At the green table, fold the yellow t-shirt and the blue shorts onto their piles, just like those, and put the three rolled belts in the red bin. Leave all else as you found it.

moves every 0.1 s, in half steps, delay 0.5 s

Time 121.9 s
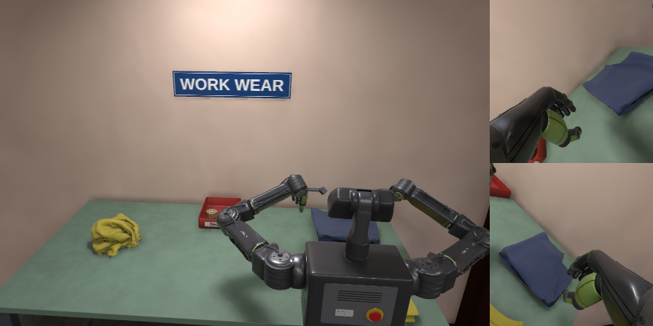C521 R639693594498598520487480597031t515524624i521569625m504570625r488570622l473572609e697678513 L559693601506598520472521406031t515476624i521430626m504430625r488430622l472428609e481679548

B498558501
B497560501
B497563501
B497565500
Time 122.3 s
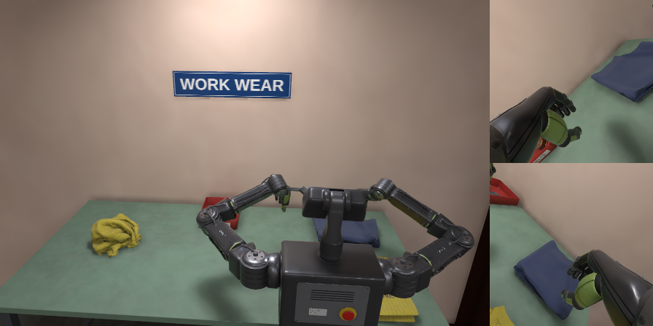C521 R621693595498598520486480597031t515524624i521569625m504570625r488570622l473572609e682678514 L542693602506598520472521406031t515476624i521430626m504430625r488430622l472428609e466679548

B497568500
B497570501
B497571501
B497572501
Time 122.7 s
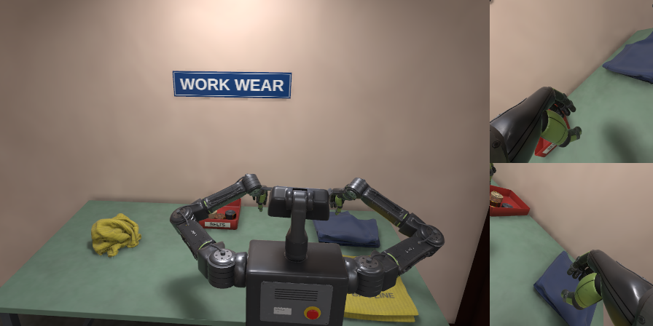C521 R592693596498598520486480597031t515524624i521569625m504570625r488570622l473572609e650678516 L512693603506598520472521406031t515476624i521430626m504430625r488430622l472428609e434679549

B497573501
B497573501
B497574501
B497574501
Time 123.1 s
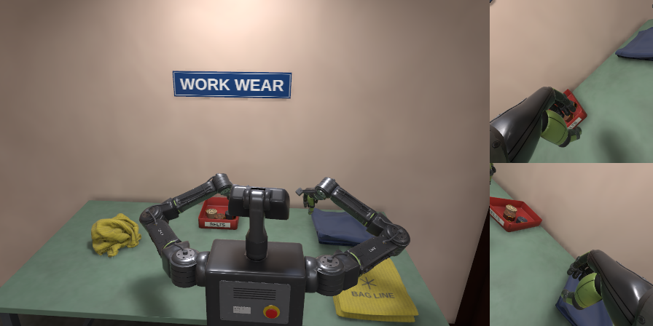C521 R562693598498598520486480597031t515524624i521569625m504570625r488570622l473572609e620678517 L482693604506598520472521406031t515476624i521430626m504430625r488430622l472428609e404679550

B496574501
B496574500
B497572500
B497571501
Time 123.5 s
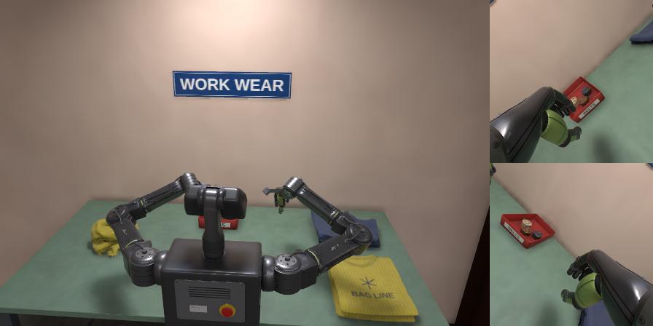C521 R530693599497598520486480597031t515524624i521569625m504570625r488570622l473572609e589678519 L450693606506598520472521406031t515476624i521430626m504430625r488430622l472428609e372679551

B497569501
B497567501
B498565501
B498563501
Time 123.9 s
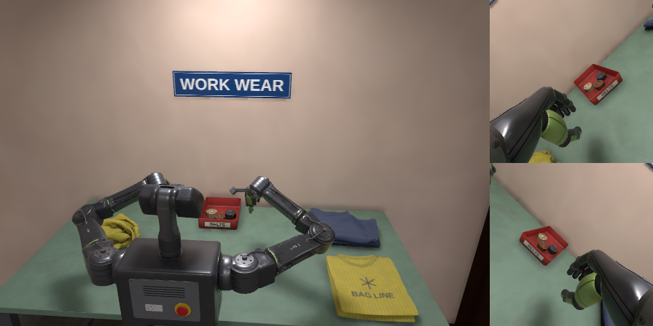C521 R498693600498598520486480597031t515524624i521569625m504570625r488570622l473572609e557678520 L418693606506598520473521406031t515476624i521430626m504430625r488430622l472428609e341679552

B497561500
B497558500
B498555501
B498551501
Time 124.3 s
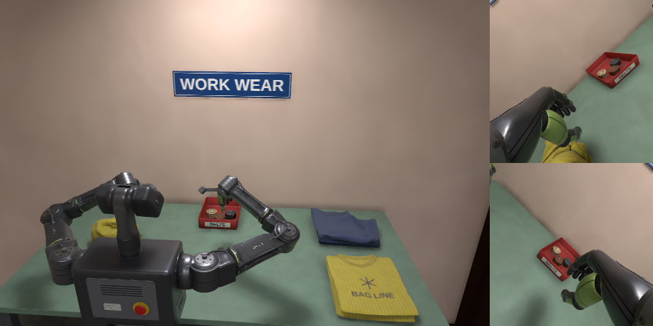C521 R468693601498598520485480597031t515524624i521569625m504570625r488570622l473572609e527678521 L388693607506598520473521406031t515476624i521430626m504430625r488430622l472428609e311679553

B498548501
B498544500
B498540500
B498535500
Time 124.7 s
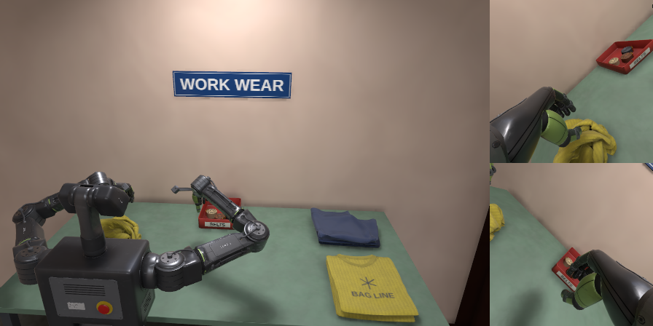C521 R443693602498598520485480597031t515524624i521569625m504570625r488570622l473572609e502678522 L363693608506598520473521406031t515476624i521430626m504430625r488430622l472428609e286679554

B499531501
B499527500
B499523500
B499518500
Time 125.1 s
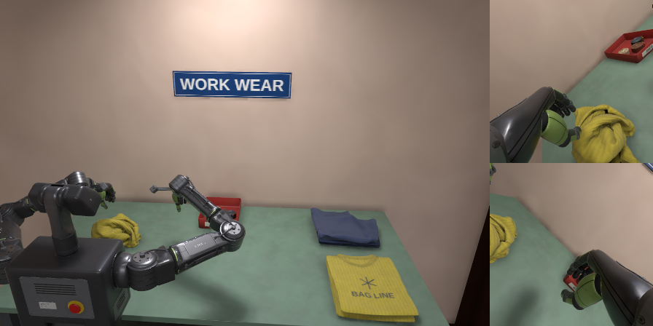C521 R423693603498598520485480597031t515524624i521569625m504570625r488570622l473572609e483678523 L343693609506598520473521406031t515476624i521430626m504430625r488430622l472428609e266679554

B499513500
B500509500
hold
hold
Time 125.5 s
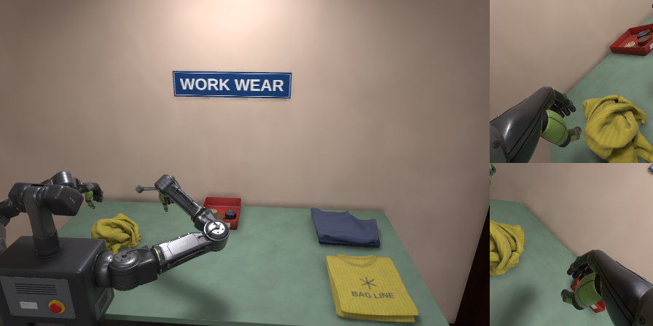C521 R411693603498598520485480597031t515524624i521569625m504570625r488570622l473572609e471678523 L331693609506598520473521406031t515476624i521430626m504430625r488430622l472428609e254679554

hold
hold
hold
hold
